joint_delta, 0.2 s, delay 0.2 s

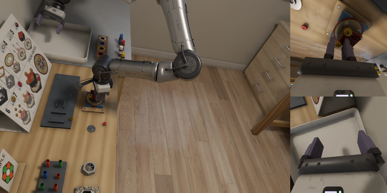R joints -62 -5 12 136 39 -33 123, 145 -257 927, 72 12 -68, 33 -92 19, 94. L joints 42 49 -90 116 44 -74 -146, 324 206 879, 0 0 -100, -65 -76 0, 22. Torso joints 587. Base. Camera 930 567 1657, -68 -18 -71, -47 85 23

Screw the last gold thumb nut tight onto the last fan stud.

R500501501500501500500500 L499492571514538440712503 B500500500
